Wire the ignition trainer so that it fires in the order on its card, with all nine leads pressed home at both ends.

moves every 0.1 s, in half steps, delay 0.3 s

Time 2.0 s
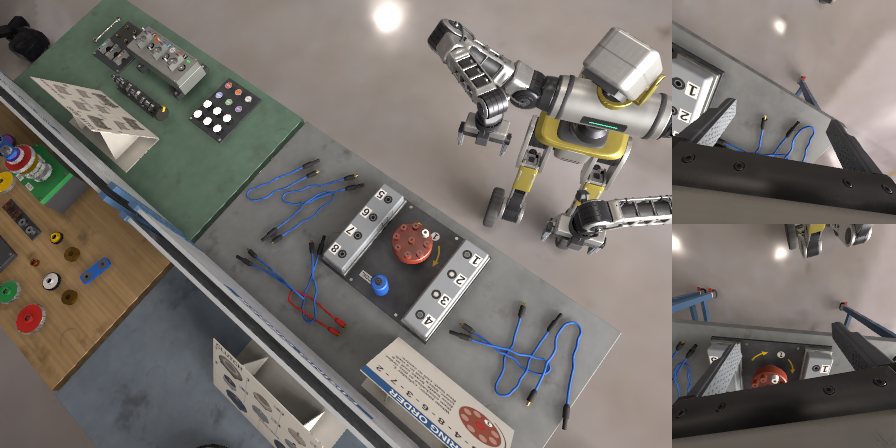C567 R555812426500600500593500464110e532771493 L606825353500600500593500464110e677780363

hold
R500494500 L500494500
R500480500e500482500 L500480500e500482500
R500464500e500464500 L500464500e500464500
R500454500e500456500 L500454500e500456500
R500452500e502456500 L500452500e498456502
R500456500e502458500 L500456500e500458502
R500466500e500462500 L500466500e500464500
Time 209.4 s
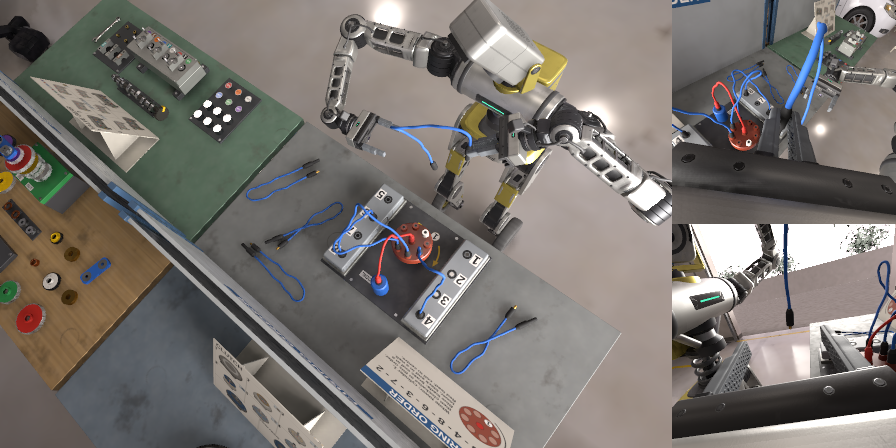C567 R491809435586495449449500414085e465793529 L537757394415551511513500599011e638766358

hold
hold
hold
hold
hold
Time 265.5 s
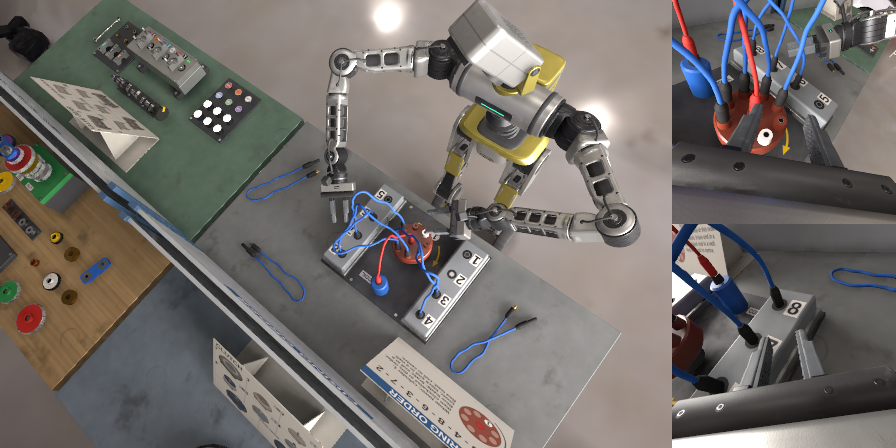C567 R442859391496549413401507509030e456794499 L516838380412545519517492598050e622781350

R448516516505554491500 L586444477508536529500
R450516516504554489500 L585444475509536533500
R452516515504550489500 L583444475511534535500
R454518517504548489500 L580446478513534534500
R460516514502542490500e501506482 L570454479513530530500e505500503
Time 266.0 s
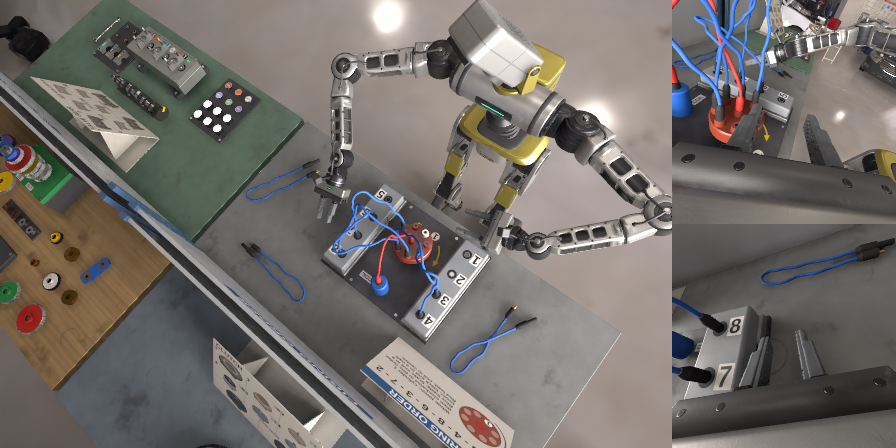C567 R427862395459556428418514556030e456803502 L540823374417523551551491586050e652791358

R471510510501532494500e501514480 L550466484511522521500
R483506507501522496500 L531478491508514513500
R492504503500510498500 L514490496
L502498498500502502500
hold
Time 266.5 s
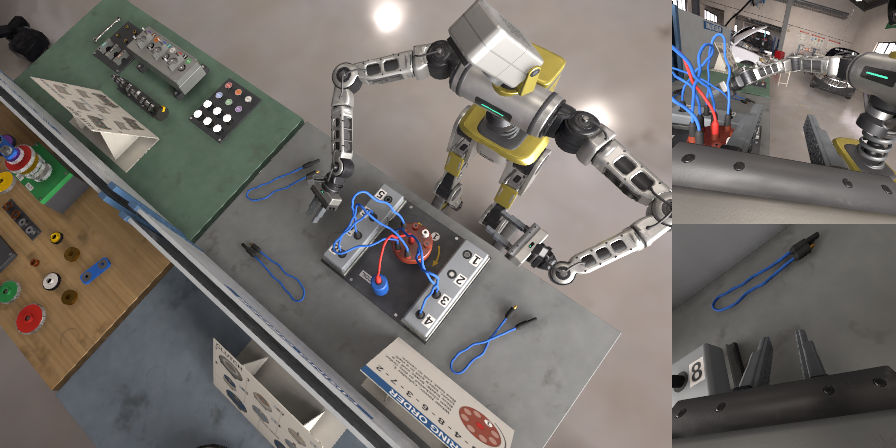C567 R416866399441562448447518583030e456807495 L559811369431497572572499569050e658793362

hold
hold
L500500500
B506500500
B518500500
B532500500
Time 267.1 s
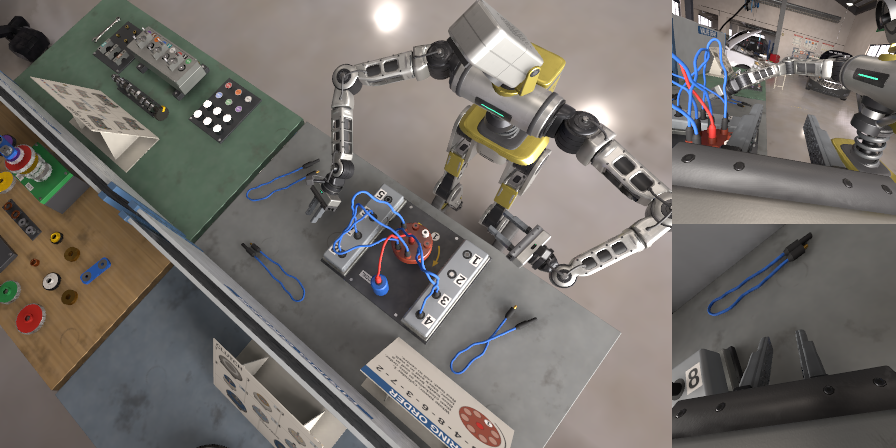C567 R416866399440562450449519584030e457808494 L559810369432495573573500568050e658794362

B544500499
B553500499
B558500499
B559500499
B555500499
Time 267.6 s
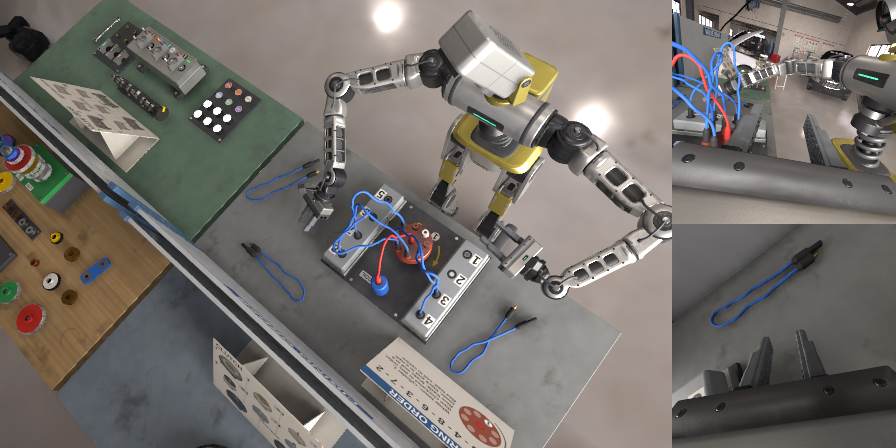C567 R408866390439562450449519584030e448808485 L551810359432495573573500568050e650794352

B548500500
B538500500
B525500500
B511500499
hold
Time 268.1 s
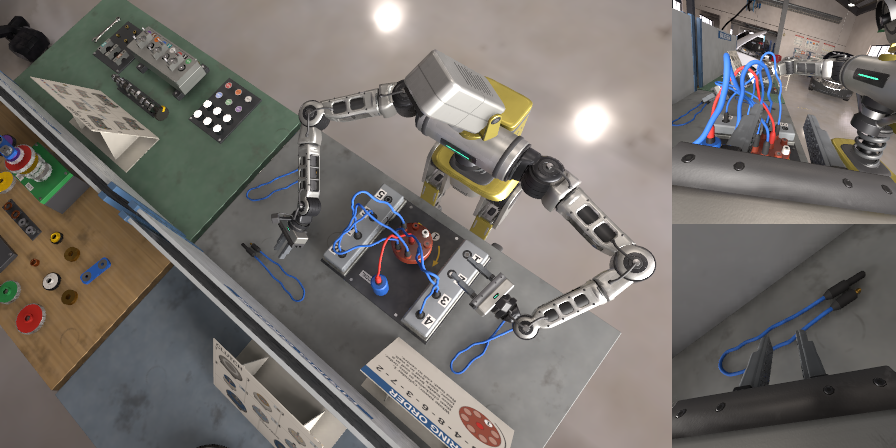C567 R387867366439562450449519584030e429808461 L531810335432495573574500568050e630794328

hold
hold
hold
hold
hold
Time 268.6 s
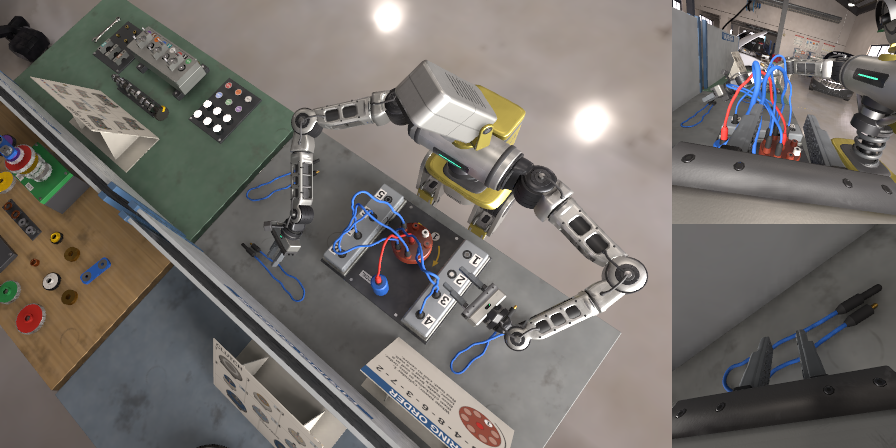C567 R383866362439562450450519584030e424808456 L527810330433495574574500568050e625794323

R486504502506512497500
R472510504511526494500
R469512509513540494500
R470512515513550494500
R472508518511556494500
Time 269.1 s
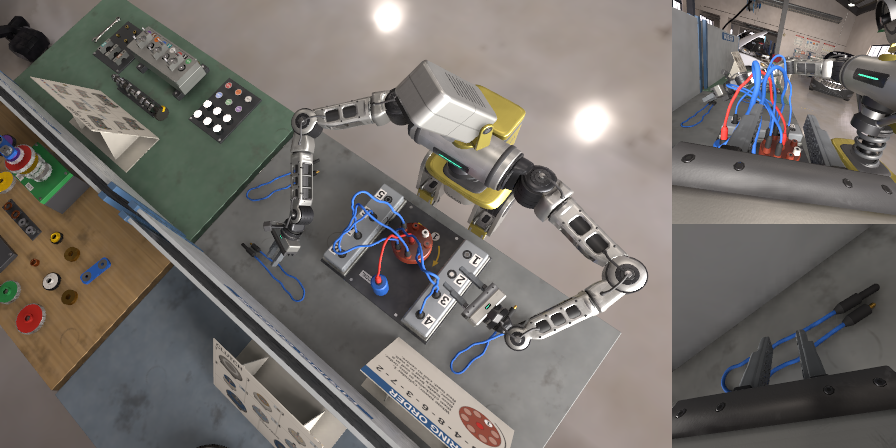C567 R382867362438563453453518586030e424808455 L527810330432495574574500568050e625794323

R477506520511558494500
R485506520513556494500
R493504519512552496500
R498500516510540497500
R500500512508528497500
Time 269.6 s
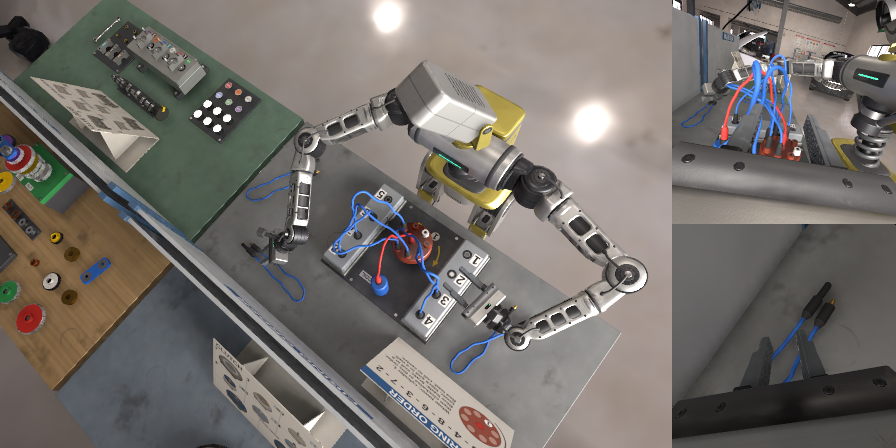C567 R374870366430571493499508600030e427810437 L527810330432495574574500568050e625794323

R499498506504516499500
R500500502
hold
hold
hold
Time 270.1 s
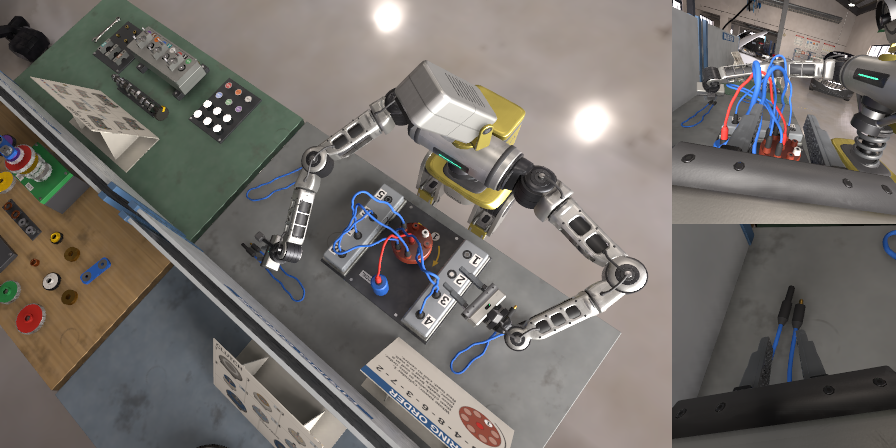C567 R373870369435572522532500595030e433811423 L527810330432495574574500568050e625794323

hold
R500500502
hold
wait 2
R502518500500500500496
R504536499
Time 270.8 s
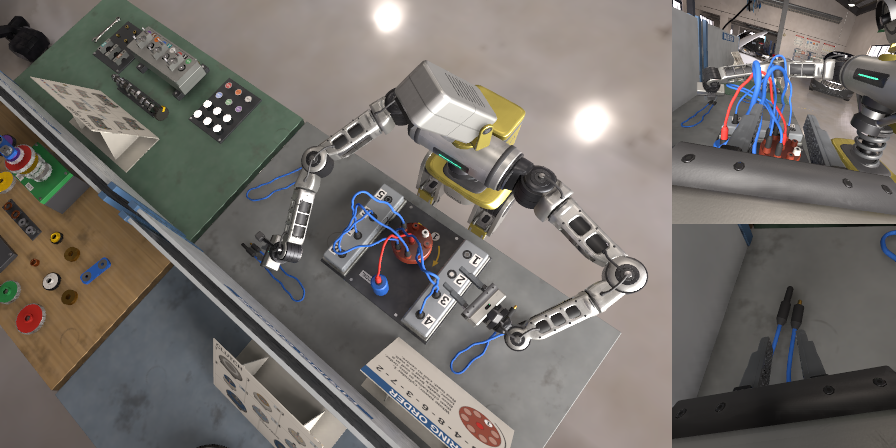C567 R373870370434572522532500595030e433811423 L527810330432495574574500568050e625794323

R504544497
R502538498
R504526499
R502514500
R500512500
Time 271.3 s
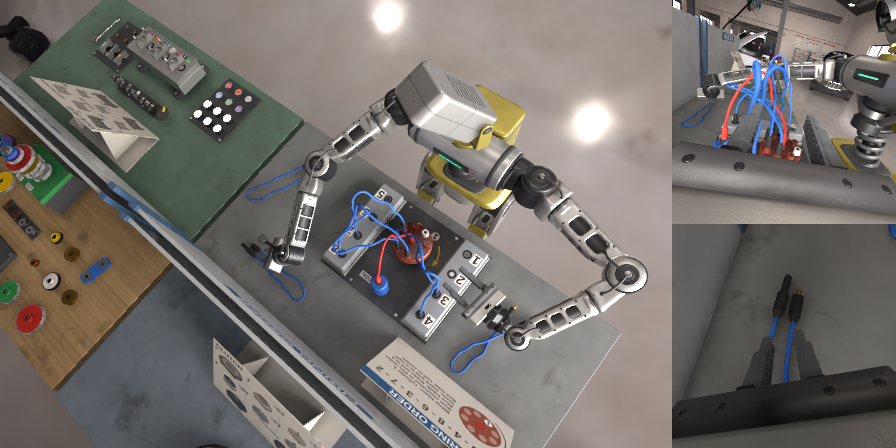C567 R374878369434572522532500595026e435815421 L527810330432495574574500568050e625794323

R500510500
R500508500
R500508500
hold
hold
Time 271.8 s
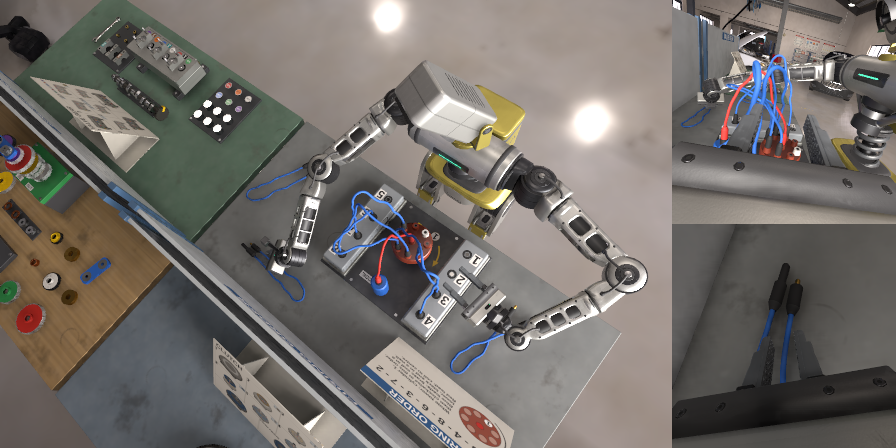C567 R374882370434572522532500595026e436817420 L527810330432495574574500568050e625794323

R500500500500500500474
hold
hold
hold
R500498500
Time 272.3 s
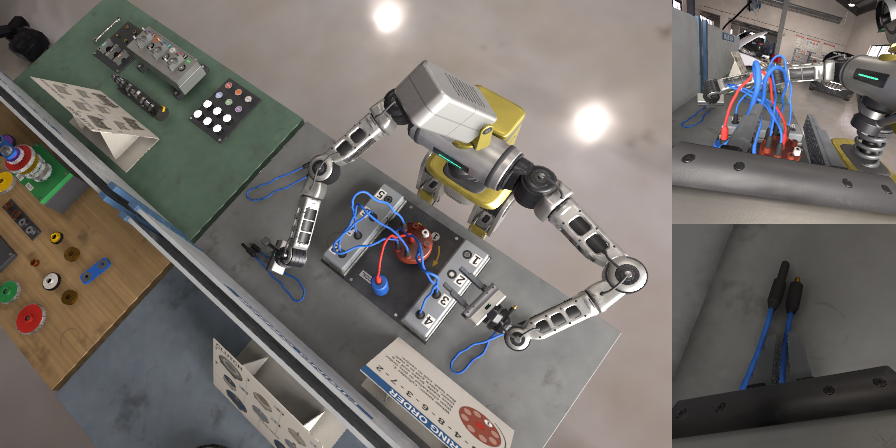C567 R374882370434572522532500595006e437818419 L527810330432495574574500568050e625794323

R503484504
R505468509
R515464518e473474538
R525472531e471476549
R533484542e472484557
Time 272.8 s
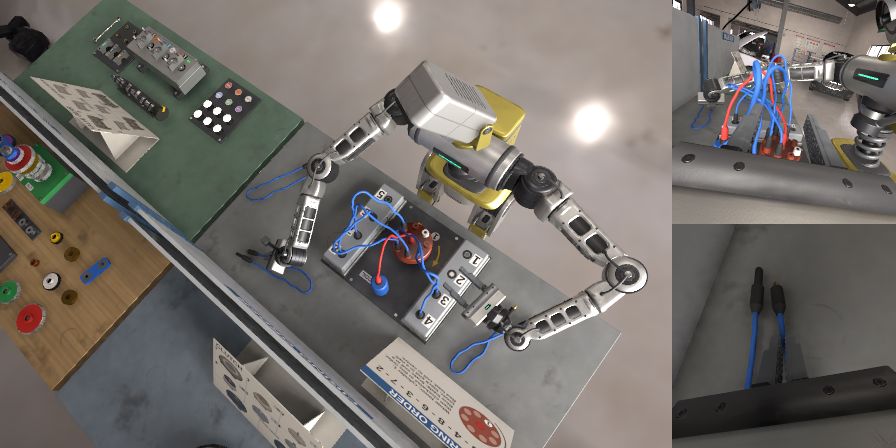C567 R374880370434572522532500595006e436817421 L527810330432495574574500568050e625794323

R537498547e478494558
R535510543e487502545
R527520532e493502533
R517528520
R510528511500500500523
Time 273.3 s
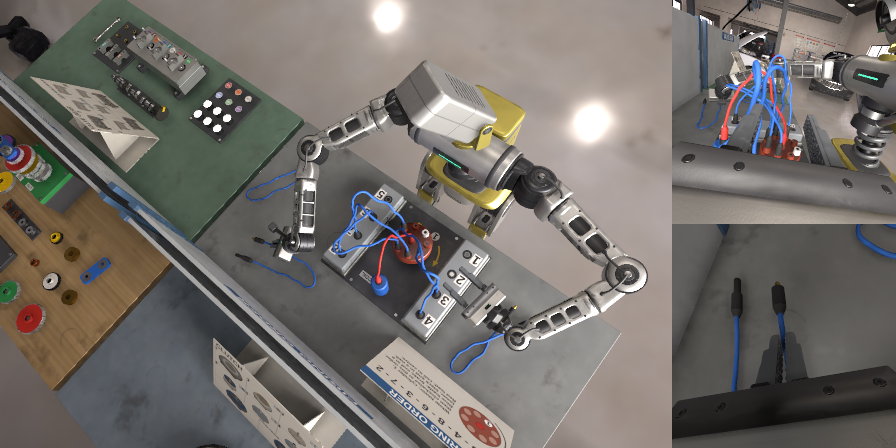C567 R382875380434572522532501595006e429813434 L527810330432495574574500568050e625794323

R503518506
hold
hold
R500496500
R500480500
